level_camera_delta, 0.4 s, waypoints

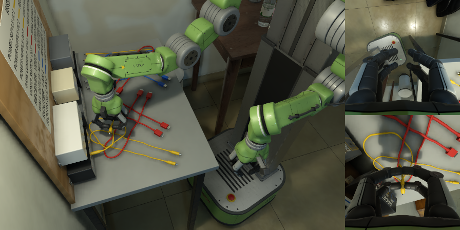R -203 759 567, 0 100 0, 100 0 -9, 0, tips 18 -5 129, 18 5 129, -18 10 128, -18 -10 128. L 235 791 420, -1 100 0, -98 0 -20, 20, tips 18 18 147, 18 -18 147, -18 -18 147, -18 18 147. Base. Camera 841, 0 78 63, 100 0 0

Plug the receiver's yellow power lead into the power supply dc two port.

R467502584501590500501t501522480i500468468m500467471r500533471 L500500501500500500499t500499500i500499501m500500500r500501500 B500500500
